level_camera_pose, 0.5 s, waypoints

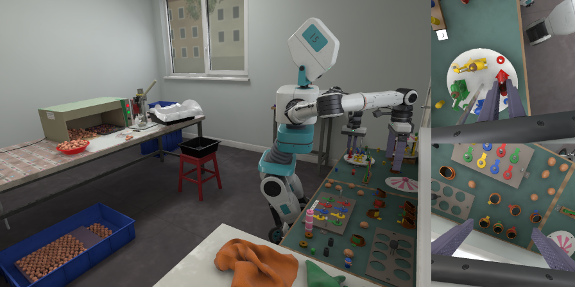R 699 446 992, 0 100 0, 37 0 93, 128. L 818 629 1545, 0 100 0, -80 0 59, 15. Base. Camera 1448, -1 33 95, 100 4 0
R675612498500600500537500593128 L704657636500600500420500559015 B500500500

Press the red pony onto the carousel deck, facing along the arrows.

R675611498500600499537500593128 L705657636500600500420500559000
